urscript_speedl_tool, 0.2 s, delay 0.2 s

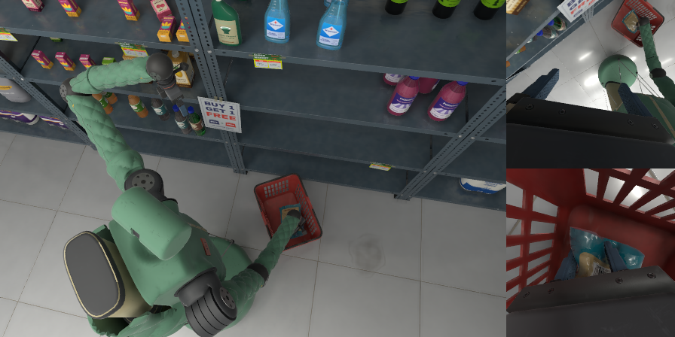R 122 2139 484, 18 97 -18, -68 -1 -74, 49. L -381 1082 756, 0 100 0, 55 0 -83, 110. Camera 2177, -7 92 39, 100 8 0

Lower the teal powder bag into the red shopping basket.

speedl(in_tool([0.004, 0.000, 0.000, 0.00, -0.02, 0.00]), a=5) # right
rq_move(6) # right
speedl(in_tool([0.000, 0.000, 0.000, 0.00, 0.00, 0.00]), a=5) # left
rq_move(0) # left
